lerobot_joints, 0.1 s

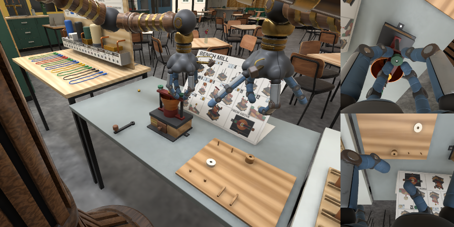R joints 80 76 -98 129 74 -93 5, 499 -370 1048, 0 0 -100, 71 71 0, 46, tips 0 -33 163, 146 0 158, 0 33 163, -146 0 158. L joints 22 67 -95 112 66 -94 160, 519 -55 988, 0 0 -100, -34 -94 0, 31, tips 0 25 179, 25 0 179, 0 -26 179, -25 0 179. Torso joints 460. Base. Camera -72 -517 1343, 64 57 -52, 67 -74 0
{"right_j1.pos": 79.5, "right_j2.pos": 76.3, "right_j3.pos": -98.0, "right_j4.pos": 129.2, "right_j5.pos": 73.9, "right_j6.pos": -92.6, "right_j7.pos": 5.2, "right_grip.pos": 24, "right_thumb_x.pos": 0.0, "right_thumb_y.pos": -32.7, "right_thumb_z.pos": 162.7, "right_index_x.pos": 145.6, "right_index_y.pos": 0.1, "right_index_z.pos": 157.8, "right_middle_x.pos": 0.3, "right_middle_y.pos": 32.9, "right_middle_z.pos": 163.1, "right_ring_x.pos": -145.6, "right_ring_y.pos": 0.0, "right_ring_z.pos": 157.5, "left_j1.pos": 22.4, "left_j2.pos": 66.7, "left_j3.pos": -94.8, "left_j4.pos": 112.0, "left_j5.pos": 66.5, "left_j6.pos": -94.4, "left_j7.pos": 160.0, "left_grip.pos": 16, "left_thumb_x.pos": 0.0, "left_thumb_y.pos": 24.8, "left_thumb_z.pos": 178.9, "left_index_x.pos": 25.1, "left_index_y.pos": 0.2, "left_index_z.pos": 178.8, "left_middle_x.pos": 0.2, "left_middle_y.pos": -25.6, "left_middle_z.pos": 179.2, "left_ring_x.pos": -24.6, "left_ring_y.pos": -0.3, "left_ring_z.pos": 178.9, "t1.pos": 459.7, "forward.pos": 0.0, "left.pos": 0.0, "turn_left.pos": 0.0}

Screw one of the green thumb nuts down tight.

{"right_j1.pos": 79.5, "right_j2.pos": 76.3, "right_j3.pos": -98.0, "right_j4.pos": 129.2, "right_j5.pos": 73.9, "right_j6.pos": -92.6, "right_j7.pos": 5.2, "right_grip.pos": 24, "right_thumb_x.pos": 0.0, "right_thumb_y.pos": -32.5, "right_thumb_z.pos": 162.7, "right_index_x.pos": 145.5, "right_index_y.pos": 0.1, "right_index_z.pos": 157.9, "right_middle_x.pos": 0.3, "right_middle_y.pos": 33.1, "right_middle_z.pos": 163.1, "right_ring_x.pos": -145.1, "right_ring_y.pos": 0.0, "right_ring_z.pos": 158.2, "left_j1.pos": 22.4, "left_j2.pos": 66.7, "left_j3.pos": -94.8, "left_j4.pos": 112.0, "left_j5.pos": 66.5, "left_j6.pos": -94.4, "left_j7.pos": 160.0, "left_grip.pos": 11, "left_thumb_x.pos": 0.0, "left_thumb_y.pos": 19.8, "left_thumb_z.pos": 178.9, "left_index_x.pos": 20.1, "left_index_y.pos": 0.2, "left_index_z.pos": 178.8, "left_middle_x.pos": 0.3, "left_middle_y.pos": -19.6, "left_middle_z.pos": 179.3, "left_ring_x.pos": -19.6, "left_ring_y.pos": -0.3, "left_ring_z.pos": 178.9, "t1.pos": 459.7, "forward.pos": -0.1, "left.pos": -0.1, "turn_left.pos": 0.0}
